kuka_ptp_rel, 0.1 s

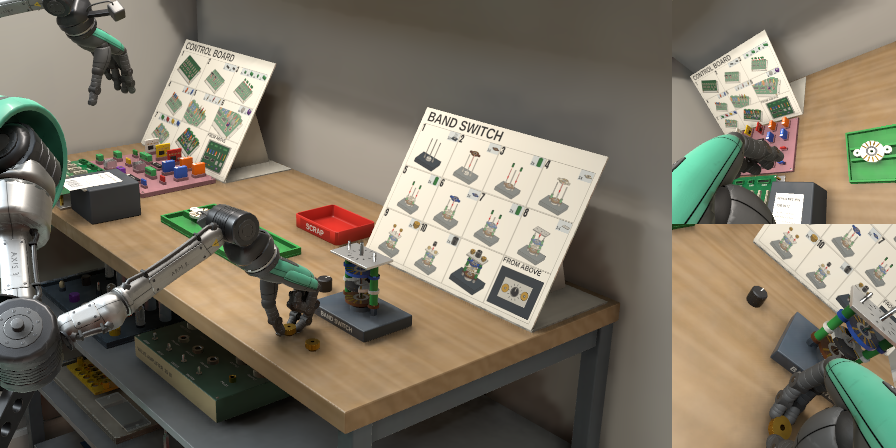R joints -42 25 68 129 57 -72 6, 241 -558 856, 0 1 -100, 87 -49 0, 13, tips 15 35 124, 24 61 124, 7 64 124, -10 43 56, -22 42 51. L joints 121 13 -81 90 -105 95 -105, 506 -67 1127, 0 0 -100, -100 0 0, 96, tips 15 12 123, 21 -106 124, 4 -106 125, -13 -107 122, -28 -104 102. Torso joints 211. Base. Camera -989 -1151 1525, 87 36 -34, 39 -92 1

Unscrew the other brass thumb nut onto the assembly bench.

R: GRIP(0.0)
R: SET_thumb({thumb_x -2.0, thumb_y -8.0, thumb_z 2.0})
R: SET_index({index_x 0.9, index_y 4.1, index_z 0.0})
R: SET_middle({middle_x 1.0, middle_y 3.0, middle_z 0.0})
